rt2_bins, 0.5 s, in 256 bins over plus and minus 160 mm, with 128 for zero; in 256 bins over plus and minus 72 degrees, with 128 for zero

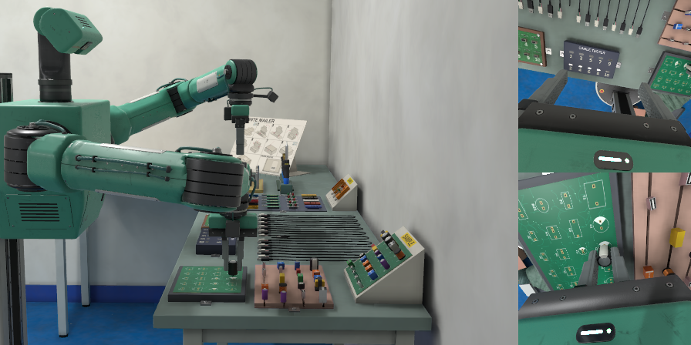R 467 -53 53, 0 0 -100, 100 -1 0, 20. L 482 281 291, 0 0 -100, 0 -100 0, 110. Camera 487 -1586 503, 3 99 -15, 100 -2 1

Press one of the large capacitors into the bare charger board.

0 128 128 120 128 128 126 254 128 128 128 128 128 128 0
